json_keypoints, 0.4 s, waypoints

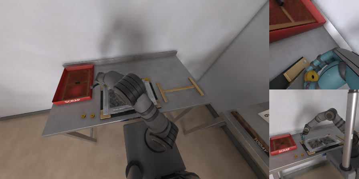R 519 301 34, -1 1 -100, 99 16 -1, 18, tips 10 23 104, 21 51 105, 6 57 105. Base. Head -12 54. Camera 11 147 629, 57 -12 -81, -20 -98 0
{"arm": {"points": [520.2, 300.1, 154.3, 500.3, 298.2, 34.5, 537.8, 304.5, 34.2], "thumb": [9.7, 23.5, 103.8], "index": [20.7, 51.2, 105.1], "middle": [6.1, 57.1, 105.4]}, "base": [0.0, 0.0, 0.000], "head": [-0.202, 0.950]}

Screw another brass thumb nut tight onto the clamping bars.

{"arm": {"points": [521.3, 298.2, 155.4, 509.2, 297.4, 35.4, 532.3, 299.4, 35.3], "thumb": [18.8, 39.4, 98.8], "index": [18.6, 43.5, 102.5], "middle": [4.2, 44.1, 100.5]}, "base": [-0.1, -0.2, 0.000], "head": [-0.203, 0.949]}
